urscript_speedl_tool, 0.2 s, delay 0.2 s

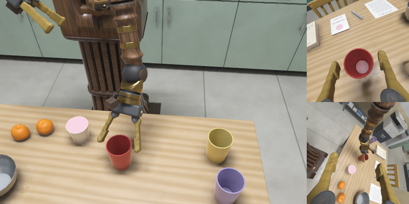R -277 422 693, 73 64 -25, 2 -38 -92, 100. L -101 682 470, -23 68 -70, -95 0 31, 100. Camera 785, 0 73 68, 100 0 0

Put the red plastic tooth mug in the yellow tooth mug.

speedl(in_tool([0.000, 0.000, 0.000, 0.00, 0.00, 0.00]), a=5) # right
rq_move(0) # right
speedl(in_tool([-0.004, 0.001, 0.002, 0.00, 0.00, 0.00]), a=5) # left
rq_move(0) # left
